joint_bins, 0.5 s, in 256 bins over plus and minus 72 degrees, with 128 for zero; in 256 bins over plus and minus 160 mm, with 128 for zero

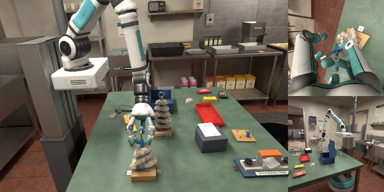R joints 26 38 133 -102 37 22, 373 -315 165, -3 -64 -77, 62 59 -52, 39, tips 0 -49 146, 12 -6 143, -12 -17 93, -9 9 143, -47 -15 147. Torso joints 888. Base. Camera 420 -933 633, -4 91 -41, 100 2 -5

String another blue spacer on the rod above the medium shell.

128 128 128 128 128 128 70 128 128 128 141 121 133 128 128 128 117 138 134 128 128 128 128 128 128 128
